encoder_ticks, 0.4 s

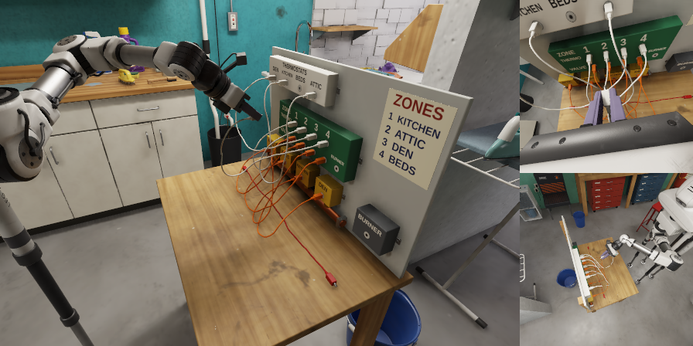R joints -73 108 77 125 112 68 -68, 776 60 325, 74 7 -67, 10 -100 0, 13. Torso joints 607. Base. Camera 494 -615 585, 34 78 -52, 91 -40 0
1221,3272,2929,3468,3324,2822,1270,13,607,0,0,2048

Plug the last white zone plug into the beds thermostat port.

1263,3276,2908,3247,3204,2787,1507,0,607,0,0,2048
